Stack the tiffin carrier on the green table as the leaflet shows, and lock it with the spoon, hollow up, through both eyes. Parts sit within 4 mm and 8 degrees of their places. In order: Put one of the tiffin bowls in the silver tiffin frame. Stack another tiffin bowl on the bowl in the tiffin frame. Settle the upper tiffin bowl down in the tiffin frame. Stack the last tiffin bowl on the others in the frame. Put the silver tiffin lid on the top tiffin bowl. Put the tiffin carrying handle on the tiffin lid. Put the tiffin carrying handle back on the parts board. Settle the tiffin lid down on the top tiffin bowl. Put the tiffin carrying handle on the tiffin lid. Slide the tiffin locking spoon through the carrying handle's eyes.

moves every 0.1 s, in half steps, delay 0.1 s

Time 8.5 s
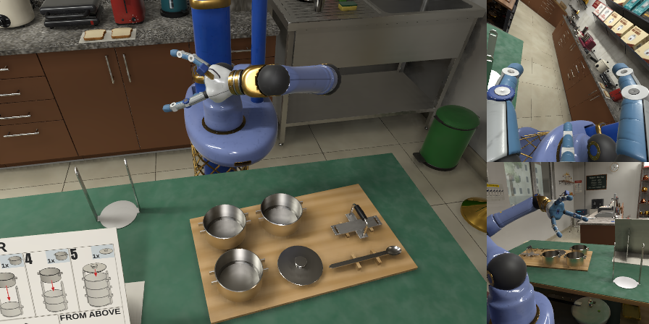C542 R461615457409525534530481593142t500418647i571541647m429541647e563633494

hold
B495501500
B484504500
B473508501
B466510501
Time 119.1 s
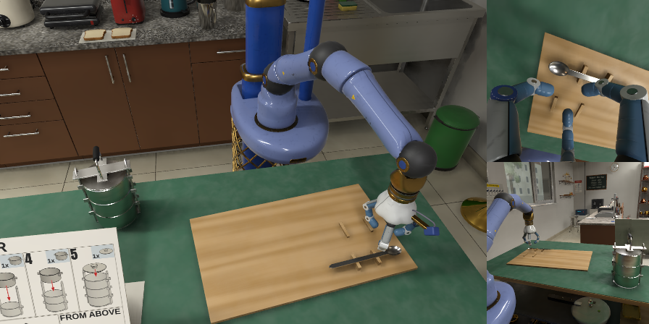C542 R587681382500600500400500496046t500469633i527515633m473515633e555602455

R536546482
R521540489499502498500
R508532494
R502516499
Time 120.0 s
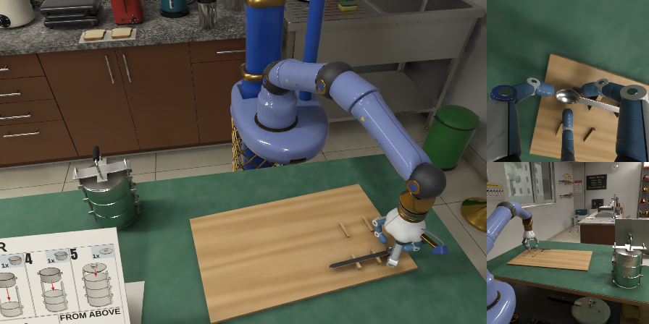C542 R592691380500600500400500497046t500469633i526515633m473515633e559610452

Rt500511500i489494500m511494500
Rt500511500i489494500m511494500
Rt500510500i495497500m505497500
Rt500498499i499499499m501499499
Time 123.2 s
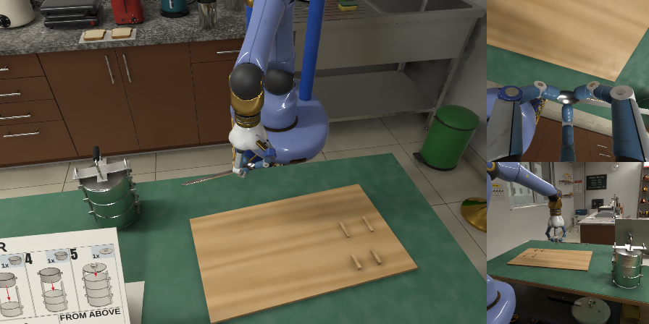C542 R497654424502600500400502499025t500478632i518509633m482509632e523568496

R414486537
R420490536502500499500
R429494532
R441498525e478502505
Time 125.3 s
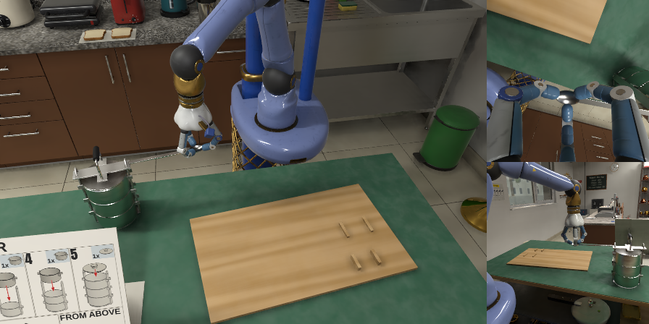C542 R467651435498600500400498500025t500478632i517509633m482509633e516568498

R484504494
R485502496
R490500498
hold
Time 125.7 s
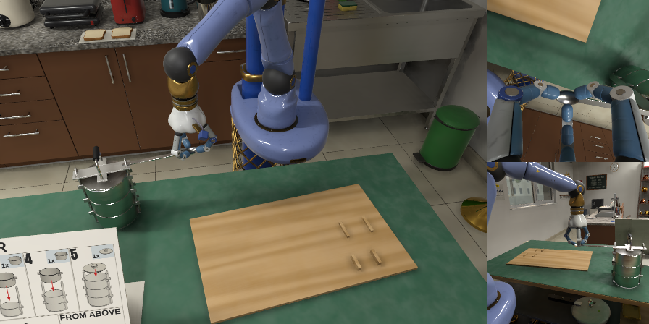C542 R464651434498600500400498500025t500478632i517509633m482509633e514569496

hold
R483500496
R466498491
R455500487499500498500
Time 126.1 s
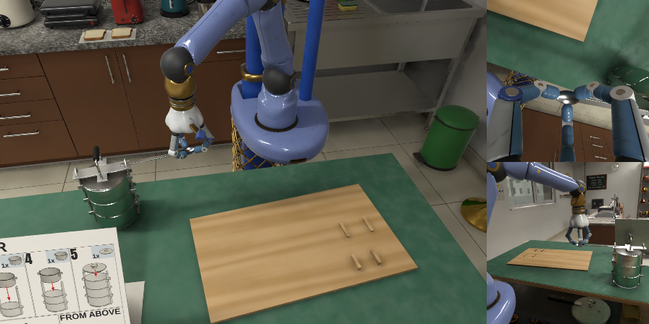C542 R460651433498600500400498500025t500478632i517509633m482509633e512570494

R452500485
R451498486
R452498485500502500500
R454500485
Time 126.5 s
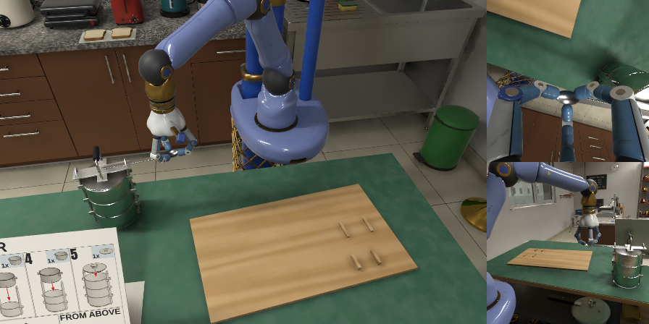C542 R450651430499600500400499500025t500478632i517509633m482509633e505575488

R456500488500500500500
R466498491
R475500493
R488500497
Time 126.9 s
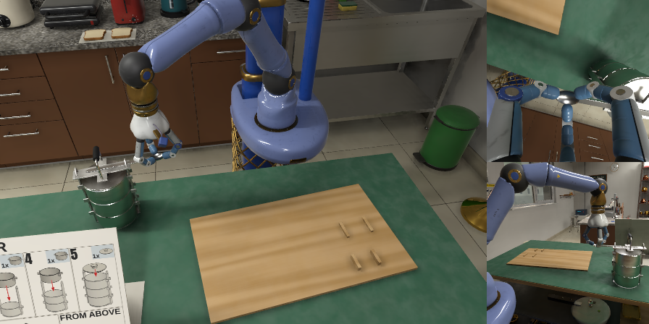C542 R442651428500600501400500500025t500478632i517509633m482509633e500579484

hold
hold
hold
Rt500504499m511496493
hold
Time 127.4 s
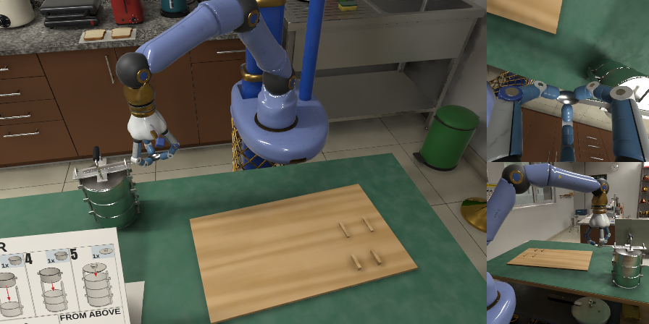C542 R441651428499600501400499500025t500478632i517509633m482509633e500580484

hold
hold
R492498497
R485498496
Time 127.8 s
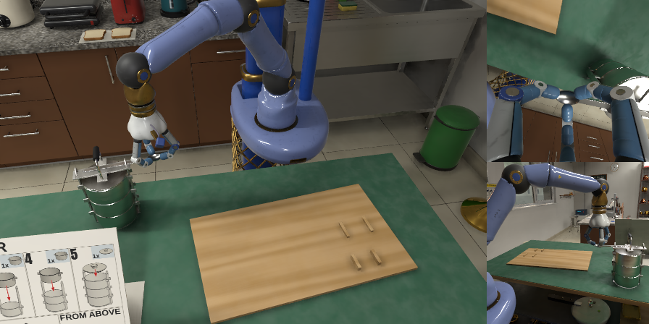C542 R441651428499600501400499500025t500478632i517509633m482509633e499580484

R482498494
R483500496
R483498496
R481498495
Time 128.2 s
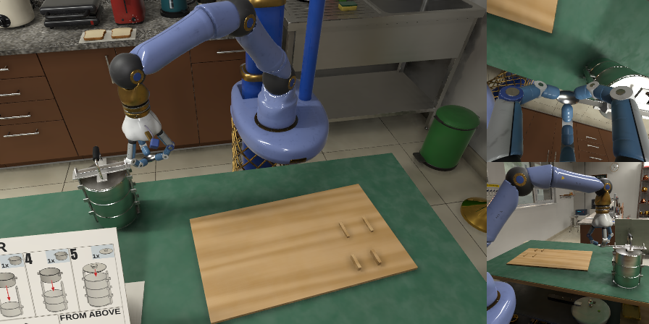C542 R438651427500600501400500500025t500478633i517509633m482509633e497582482

R486500497
hold
hold
hold
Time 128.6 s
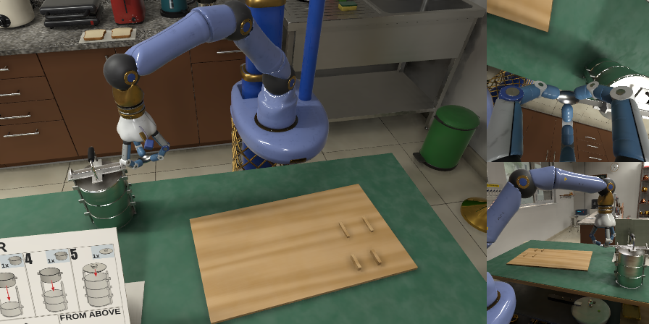C542 R436651426499600501400499500025t500478632i517509633m482509633e495584481

R503498501
R504498500
R506498499499500498500
R504498500500500496500
hold
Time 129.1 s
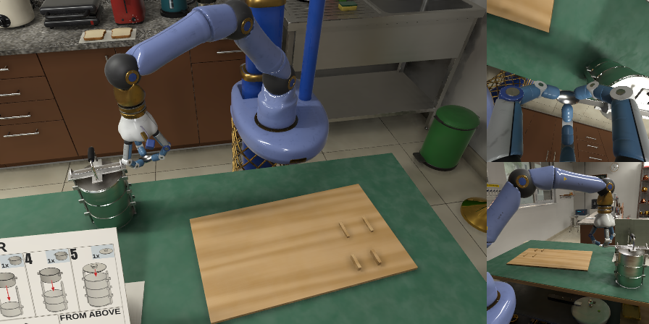C542 R437651426500600500400500500025t500478632i517509633m482509633e495583481

hold
hold
R497498499500502500500
R495498498
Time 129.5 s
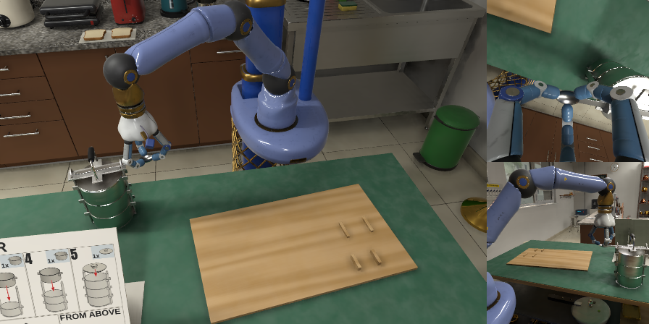C542 R437650426501600501400501501025t500478633i517509633m482509633e495584481

R492500497
R490500498
R490498498
R490498498
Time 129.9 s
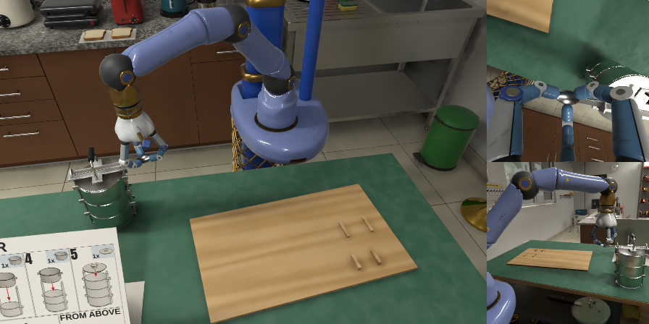C542 R435650426502600501400502501025t500478633i517509633m482509633e494585480

hold
hold
hold
R493500499
R485502496499500503500
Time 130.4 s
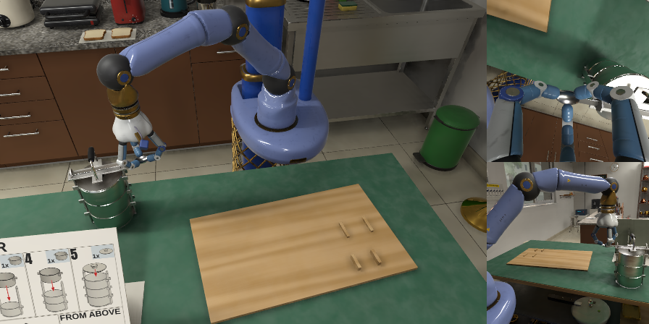C542 R434650426502600501400502501025t500478633i517509633m482509633e493586480

R482502494
R483502496
R483502496
R485502496499500503500
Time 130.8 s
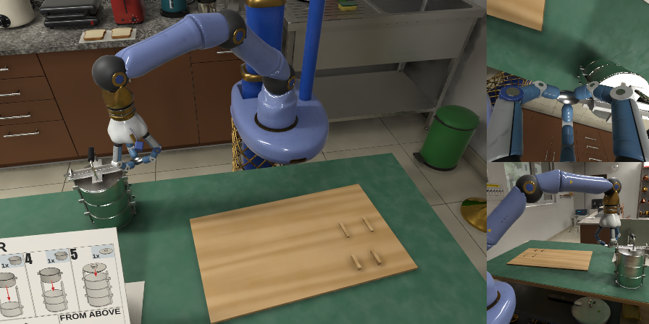C542 R430651425501600501400501501025t500478633i517509633m482509633e490589478

R492502497
R497500499
hold
hold
Rt500502499i491498495m508497496
